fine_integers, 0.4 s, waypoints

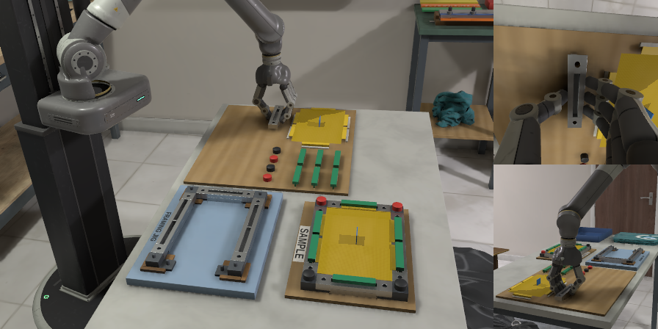R 447 422 37, 5 1 -100, 96 28 5, 26, tips 0 -25 176, 30 24 178, 0 24 178, -30 25 178. Camera 1164 -1023 782, -43 75 -50, 88 48 -5
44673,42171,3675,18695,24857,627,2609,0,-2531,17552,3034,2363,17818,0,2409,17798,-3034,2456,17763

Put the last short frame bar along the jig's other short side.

44669,42184,4045,18694,24857,629,928,0,-458,16740,3034,1128,17401,0,1309,17398,-3034,1295,17461
